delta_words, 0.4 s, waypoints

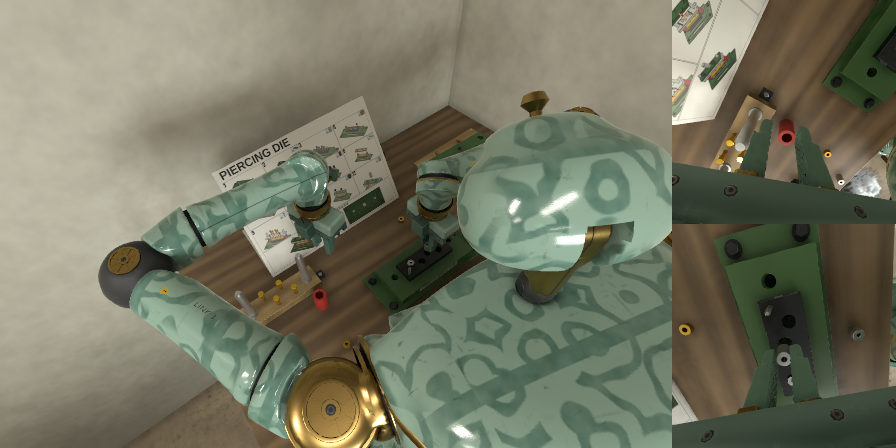R 133 701 464, 0 100 0, 57 0 -82, 14. L -101 624 428, 0 100 0, 79 0 -61, 26. Base. Camera 779, -9 79 61, 99 12 0

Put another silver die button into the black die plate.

R left 1 down 1 near 1 tipaway 0 close 14 L right 1 B500500500
